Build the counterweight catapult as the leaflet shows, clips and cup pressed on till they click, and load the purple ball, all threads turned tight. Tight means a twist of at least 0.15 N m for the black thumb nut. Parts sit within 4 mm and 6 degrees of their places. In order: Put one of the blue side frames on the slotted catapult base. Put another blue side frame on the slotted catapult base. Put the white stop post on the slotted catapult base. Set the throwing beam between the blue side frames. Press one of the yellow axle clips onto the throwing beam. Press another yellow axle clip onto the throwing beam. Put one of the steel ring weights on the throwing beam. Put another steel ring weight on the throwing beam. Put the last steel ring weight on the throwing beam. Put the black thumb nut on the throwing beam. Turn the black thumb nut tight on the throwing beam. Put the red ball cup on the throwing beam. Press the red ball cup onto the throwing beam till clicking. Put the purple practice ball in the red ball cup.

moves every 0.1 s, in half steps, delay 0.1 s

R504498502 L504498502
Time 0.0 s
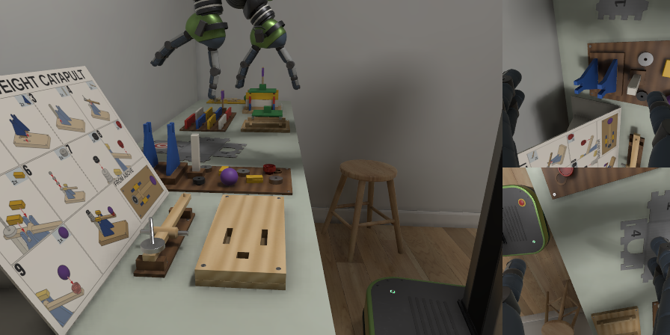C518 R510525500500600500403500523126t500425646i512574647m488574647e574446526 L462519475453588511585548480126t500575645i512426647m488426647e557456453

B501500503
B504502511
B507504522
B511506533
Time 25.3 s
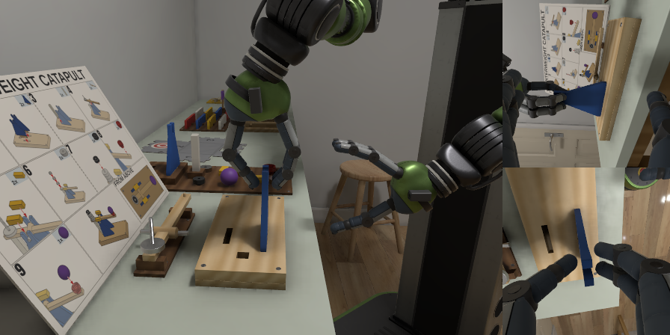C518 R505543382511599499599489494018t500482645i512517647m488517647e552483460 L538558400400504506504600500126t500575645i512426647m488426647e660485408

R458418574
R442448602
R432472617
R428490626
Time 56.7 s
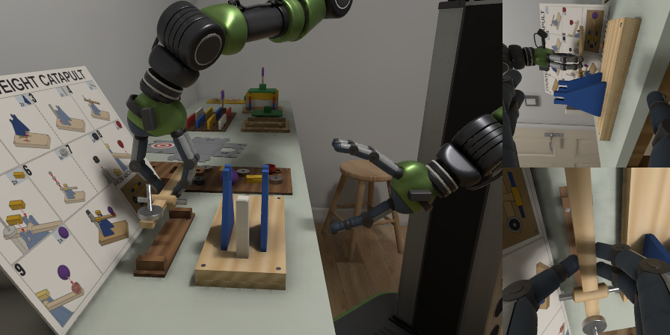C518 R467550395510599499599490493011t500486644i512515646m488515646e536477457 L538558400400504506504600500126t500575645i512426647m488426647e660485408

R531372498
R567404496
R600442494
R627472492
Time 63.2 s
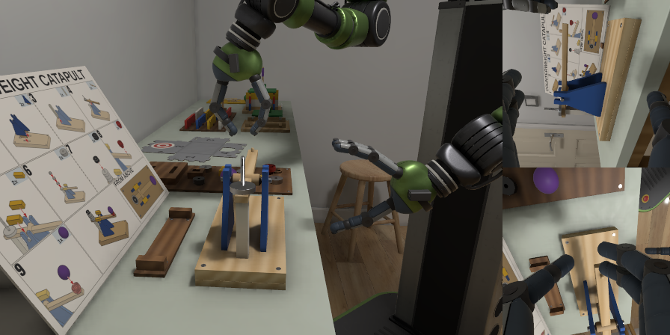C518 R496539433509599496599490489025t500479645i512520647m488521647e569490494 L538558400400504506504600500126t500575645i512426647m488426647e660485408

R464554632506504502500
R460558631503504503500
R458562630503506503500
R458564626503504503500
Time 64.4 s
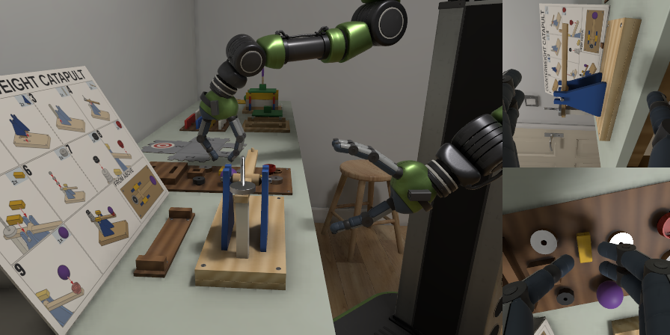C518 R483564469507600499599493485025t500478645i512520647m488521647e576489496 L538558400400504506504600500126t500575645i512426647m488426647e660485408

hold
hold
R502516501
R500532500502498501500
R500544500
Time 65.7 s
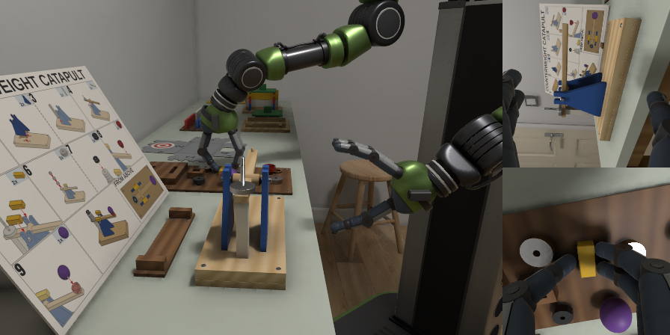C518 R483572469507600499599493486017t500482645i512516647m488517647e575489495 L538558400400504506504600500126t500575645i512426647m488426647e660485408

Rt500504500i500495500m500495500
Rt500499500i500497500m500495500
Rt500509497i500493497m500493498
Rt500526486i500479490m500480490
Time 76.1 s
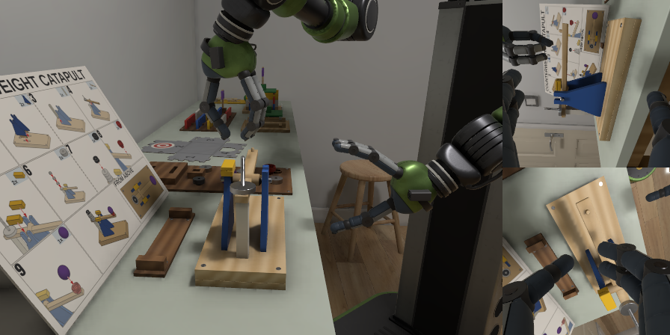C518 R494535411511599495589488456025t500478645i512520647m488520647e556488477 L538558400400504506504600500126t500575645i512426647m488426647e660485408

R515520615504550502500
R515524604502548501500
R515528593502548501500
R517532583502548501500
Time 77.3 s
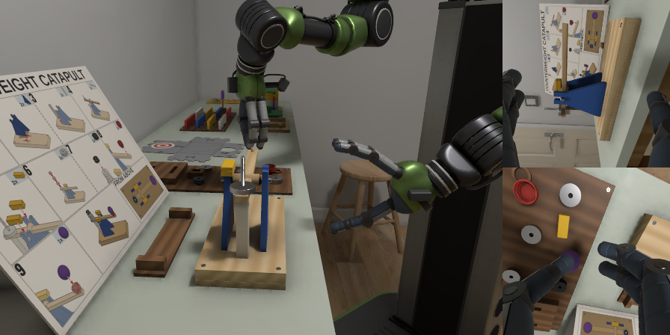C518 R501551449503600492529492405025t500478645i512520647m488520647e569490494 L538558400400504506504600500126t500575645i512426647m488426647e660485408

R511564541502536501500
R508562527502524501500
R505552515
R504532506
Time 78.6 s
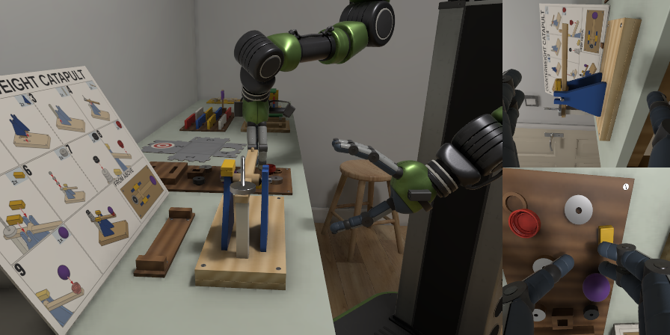C518 R503563452500600493508493401025t500478645i512520647m488520647e568490493 L538558400400504506504600500126t500575645i512426647m488426647e660485408

R508506466500506500500
hold
R504502491
hold
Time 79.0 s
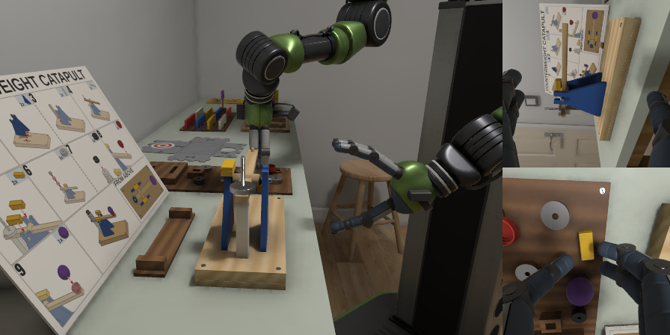C518 R504564447500600493505493400025t500478645i512520647m488520647e566490491 L538558400400504506504600500126t500575645i512426647m488426647e660485408

hold
hold
R504518502
R504534502
R506546502
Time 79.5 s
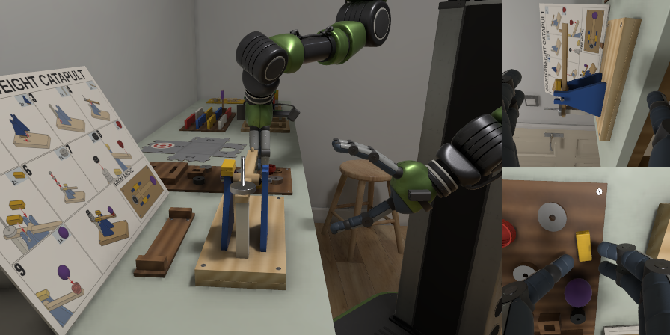C518 R504565446500600493505493400025t500478645i512520647m488520647e566490491 L538558400400504506504600500126t500575645i512426647m488426647e660485408

R504544502
R502530501
R502516501
hold
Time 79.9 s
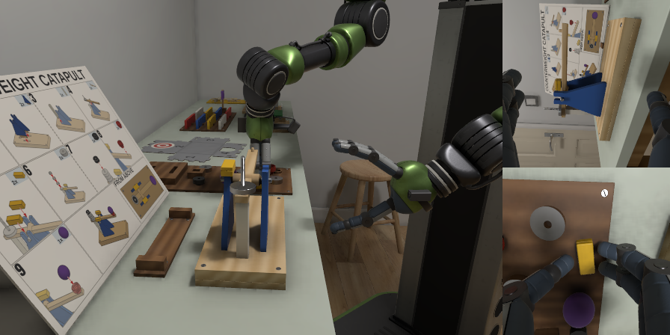C518 R504571446500600493505493400025t500478645i512520647m488520647e565490490 L538558400400504506504600500126t500575645i512426647m488426647e660485408

Rt500504500i500495500m500496500
Rt500505500m500495500
Ri500494500m500495500
Rt500505500i500494500m500495500
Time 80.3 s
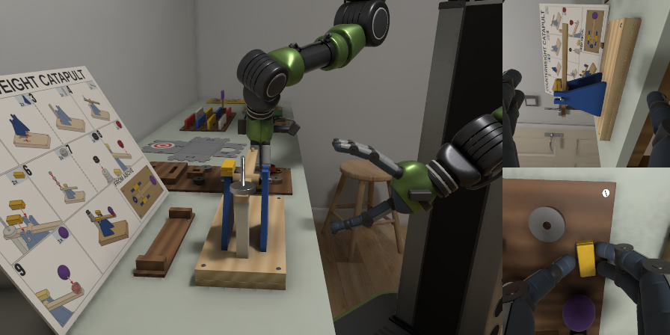C518 R504572447500600493505493400018t500482645i512517647m488517647e565490490 L538558400400504506504600500126t500575645i512426647m488426647e660485408

Rt500504500i500494500m500495500
Rt500499500i500499500m500497500
Rt500517492i500486494m500487494
Rt500533480i500473485m500474486
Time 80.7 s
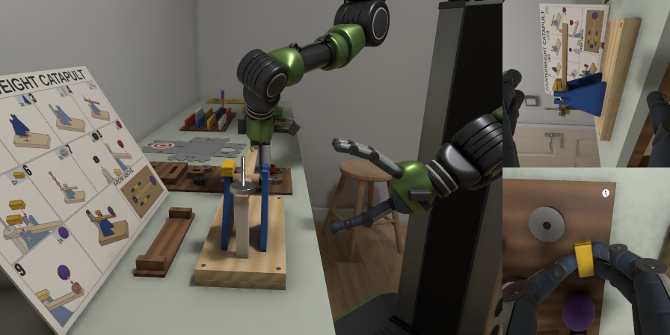C518 R504572446500600493505493400013t500483645i512513647m488513647e565490490 L538558400400504506504600500126t500575645i512426647m488426647e660485408

Rt500543468i500464477m500465478
Rt500541470i500465478m500466479
hold
Rt500539473
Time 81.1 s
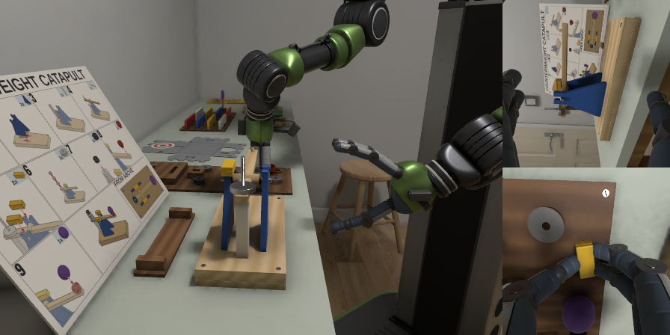C518 R504572446500600493505493400010t500486643i512513646m488513646e565490490 L538558400400504506504600500126t500575645i512426647m488426647e660485408

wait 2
R502480501
R500456500
R501424498500496500500
R501402492500490500500
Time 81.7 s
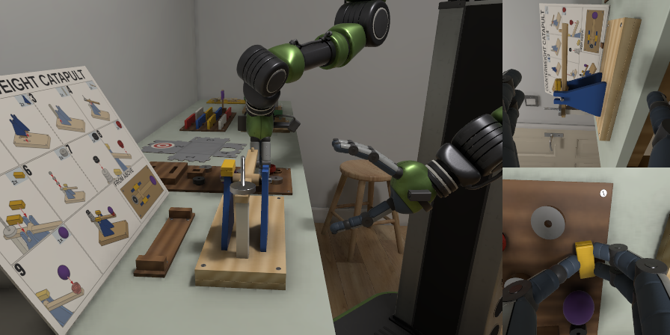C518 R504567446500600493505493400010t500486643i512513646m488513646e566490491 L538558400400504506504600500126t500575645i512426647m488426647e660485408

R503400484501476503500
R502410475502466505500
R504428469504456506500
R504440465504452506500
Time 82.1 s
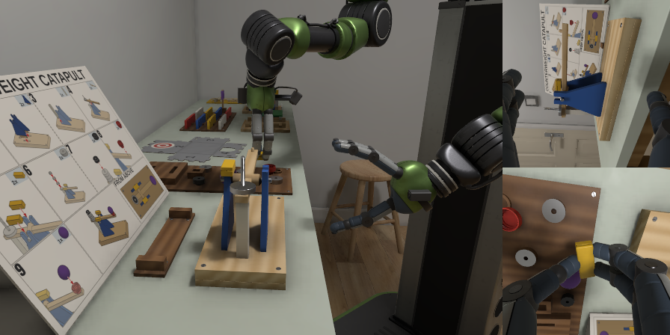C518 R504552443499600494520494402010t500486643i512513646m488513646e567490492 L538558400400504506504600500126t500575645i512426647m488426647e660485408

R504450465504450506500
R502454464501452507500
R502456464501452507500t500538473i500464477m500465478
R503456462501452507500
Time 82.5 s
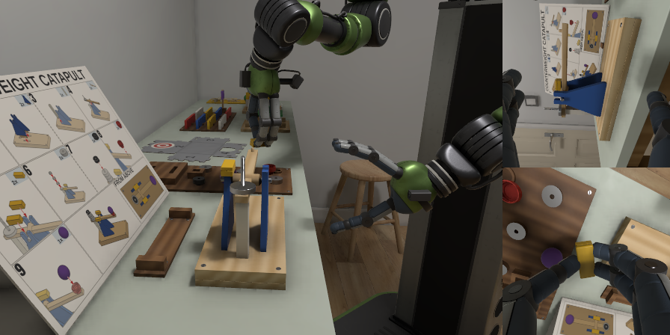C518 R505545437497600495546497411010t500486643i512513646m488513646e568490493 L538558400400504506504600500126t500575645i512426647m488426647e660485408

R504456460501450507500
R503458458501450507500
R502462453502450505500
R503464447504452506500
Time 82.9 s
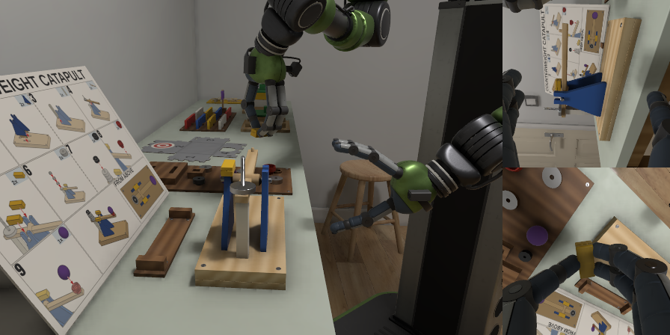C518 R505538431495600495568500427010t500486643i512513646m488513646e567490492 L538558400400504506504600500126t500575645i512426647m488426647e660485408

R502468438501452507500
R504472428501452507500
R505478411501452507500
R505482396501452507500
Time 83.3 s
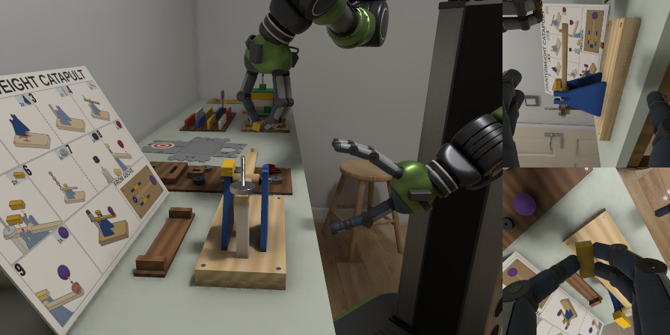C518 R505533420493600495585503447010t500486643i512513646m488513646e565489488 L538558400400504506504600500126t500575645i512426647m488426647e660485408

R506488383501450507500
R505492374501450507500
R506494372501450507500
R506494372502452505500
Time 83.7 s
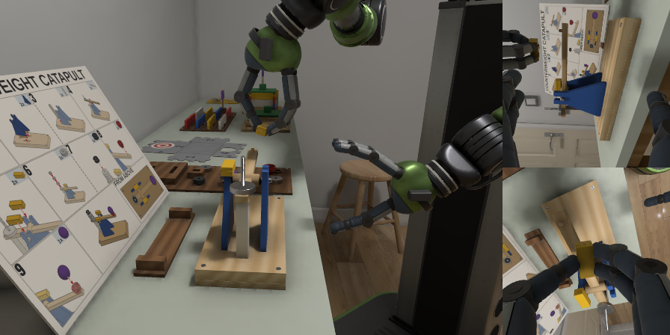C518 R506532401491599494596507471010t500486643i512513646m488513646e561488478 L538558400400504506504600500126t500575645i512426647m488426647e660485408

R505502385502456505500
R504512402500464504500
R504524434498474504500
R504530465t500538474i500464476
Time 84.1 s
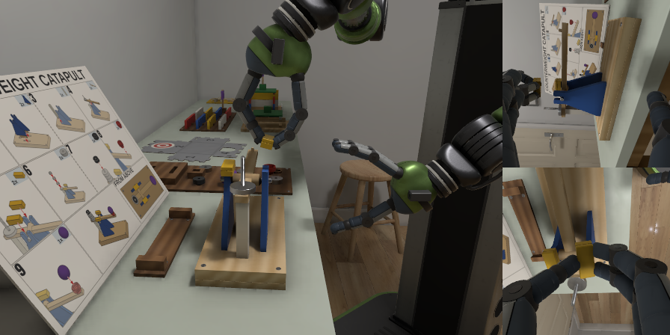C518 R507534384489599493599510493010t500486643i512513646m488513646e559486468 L538558400400504506504600500126t500575645i512426647m488426647e660485408

R504524486
hold
R500504500500500500500
hold
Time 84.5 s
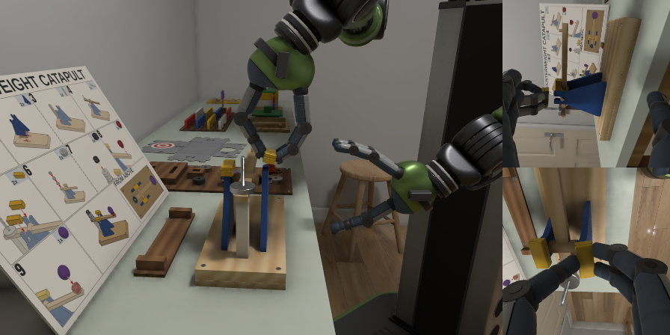C518 R507537382489599492599510495010t500486643i512512646m488513646e559486467 L538558400400504506504600500126t500575645i512426647m488426647e660485408

R499500502
hold
R501502503
R500506504499502502500
R500510504498502504500
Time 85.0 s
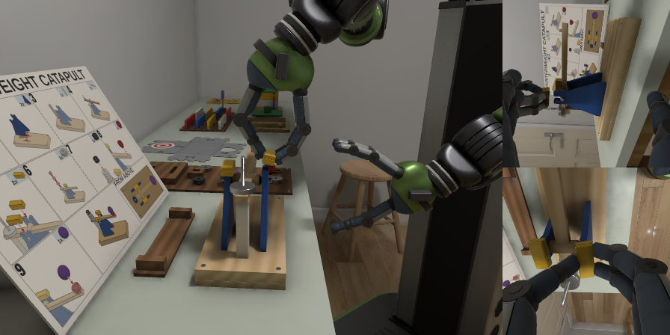C518 R507537382489599493599510495010t500486643i512512646m488513646e559486467 L538558400400504506504600500126t500575645i512426647m488426647e660485408

R500510504
R499508502t500538475m500464477
R498506499
R496502498
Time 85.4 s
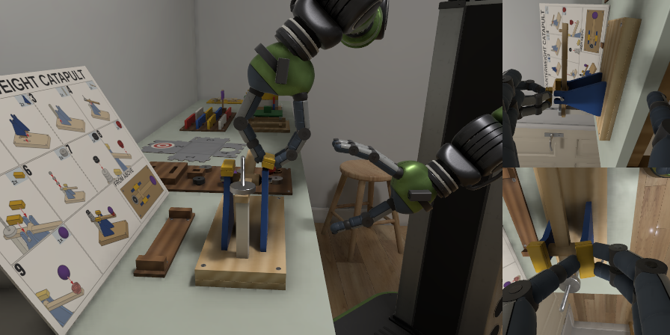C518 R507539382488599492599512494010t500486643i512512646m488513646e559486467 L538558400400504506504600500126t500575645i512426647m488426647e660485408

R496500498
R496498498
R498500499
hold
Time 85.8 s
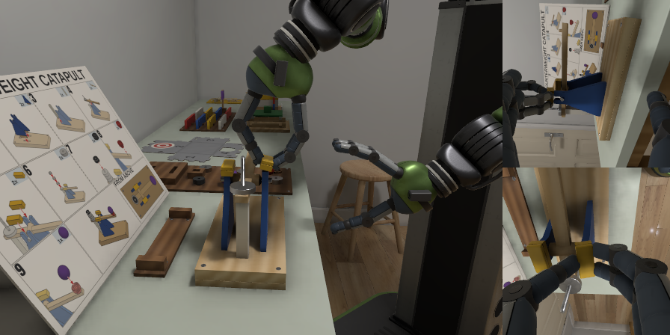C518 R506539381488599492599512494010t500486643i512512646m488513646e558485466 L538558400400504506504600500126t500575645i512426647m488426647e660485408

R499502502
R501504503
R499504502503502493500
R497506501507502479500
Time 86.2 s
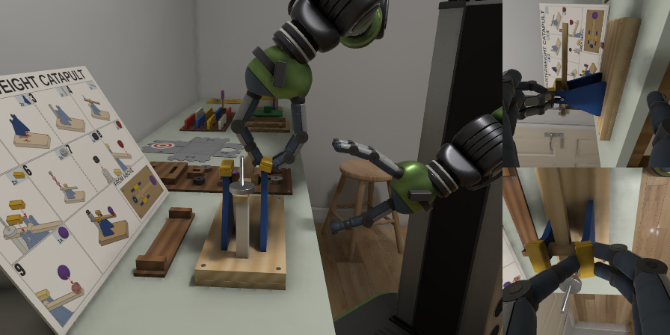C518 R506540381488599492599512494010t500486643i512512646m488513646e558485466 L538558400400504506504600500126t500575645i512426647m488426647e660485408

R494504500509502467500
R494506500510502461500
R493506501509502467500
R497502501
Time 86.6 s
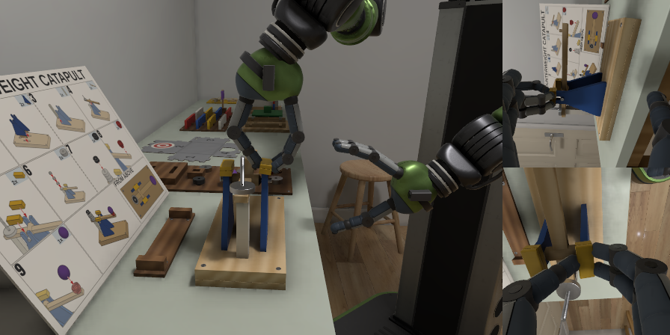C518 R506541381504600497600496493010t500486643i512512646m488513646e554483460 L538558400400504506504600500126t500575645i512426647m488426647e660485408

R499500502502500490500
hold
hold
hold
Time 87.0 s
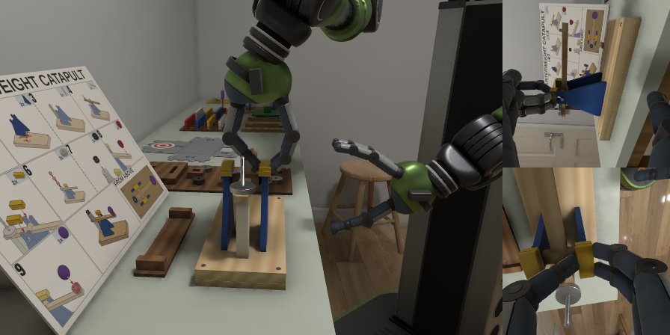C518 R505541381511599499599489493010t500486643i512512646m488513646e552482459 L538558400400504506504600500126t500575645i512426647m488426647e660485408

R501504503
R500510504
R502516505
R502520505
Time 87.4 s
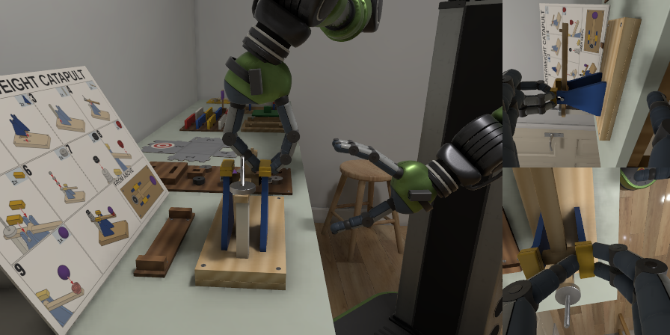C518 R505541381510599499599489493009t500486643i512512646m488513646e552482459 L538558400400504506504600500126t500575645i512426647m488426647e660485408

R504526506t500537476i500463476m500464477
R503530508
Rt500539471i500465479m500466479
hold
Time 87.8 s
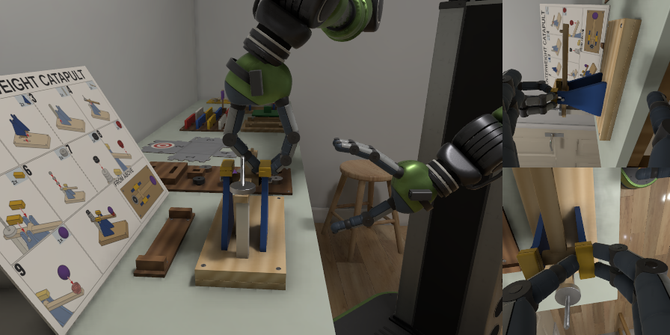C518 R505541381510599498599490493009t500486643i512512646m488512646e552482459 L538558400400503506503600500126t500575645i512426647m488426647e660485408

hold
hold
Rt500536474m500464479
hold
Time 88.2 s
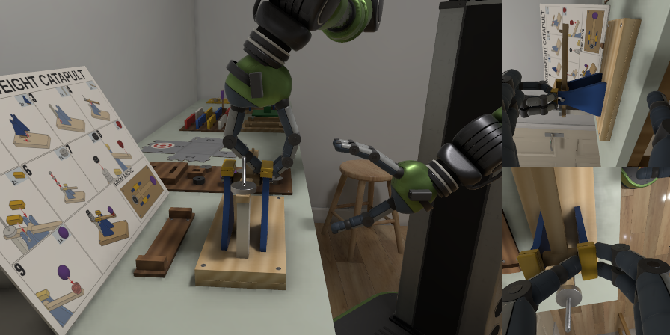C518 R505542381510599498599490493009t500489641i512515646m488515646e552482459 L538558400400503506503600500126t500575645i512426647m488426647e660485408

R503520508
R501516507
R502510505
R500506504
R500500504
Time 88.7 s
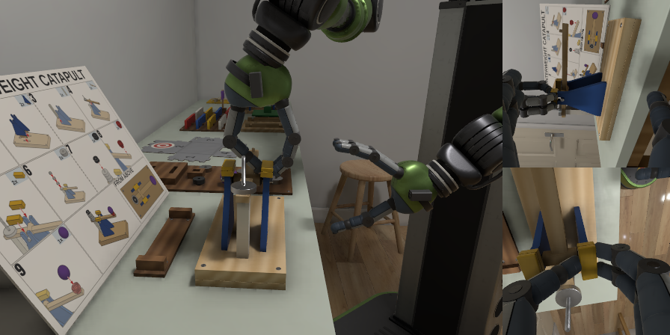C518 R505542381511599498599489493009t500489641i512515646m488515646e552482459 L538558400400504506504600500126t500575645i512426647m488426647e660485408

R501496503
R501494503t500520490i500480492m500480492
Rt500500499i500499500m500499500
Rt500499500i500501500m500501500
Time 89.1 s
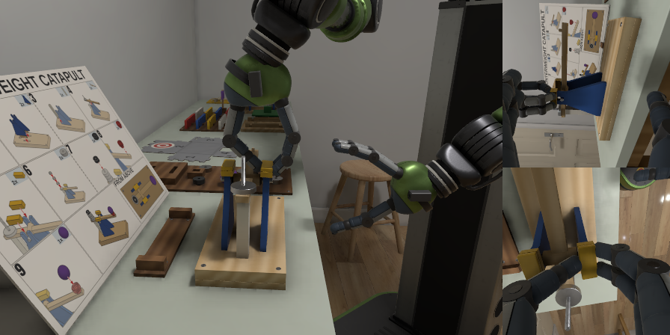C518 R505541381511599499599489493011t500487642i512515647m488515647e552482459 L538558400400504506504600500126t500575645i512426647m488426647e660485408

Rt500498500i500502500m500502500
Ri500503499m500503499
Rt500499499
hold
hold
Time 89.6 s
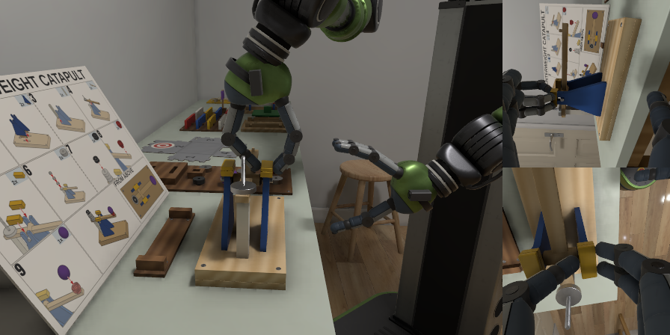C518 R505541381510599499599489493017t500484641i512519646m488519646e552482459 L538558400400504506504600500126t500575645i512426647m488426647e660485408

hold
hold
R500478504
R500458511t500494501i500507500m500506500
R496446540t500490503m500507501
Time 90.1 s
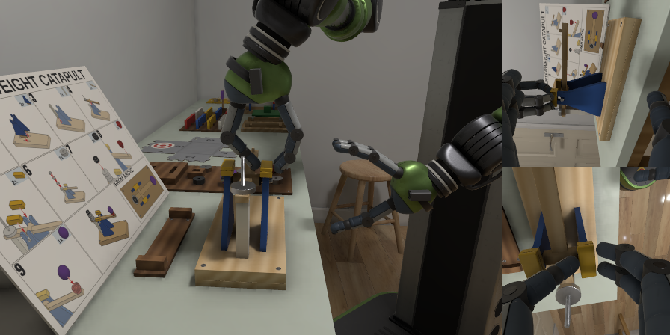C518 R505539381510599499599490493020t500483641i512520646m488520646e553482460 L538558400400504506504600500126t500575645i512426647m488426647e660485408

R493450573501500503500t500491503i500506500
R491470609t500494503
R489488630500500504500
R487502644500500504500m500501500
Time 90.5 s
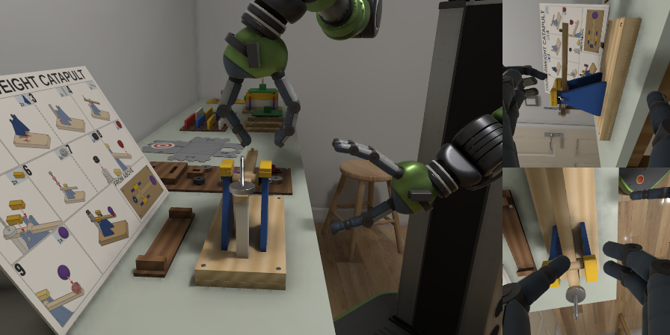C518 R504533395509600499599491493035t500473645i512526646m488526647e556486470 L538558400400504507504600500126t500575645i512426647m488426647e660485408

R487508649
R487510649502500505500t500499500
R490514648
R501524643502500505500
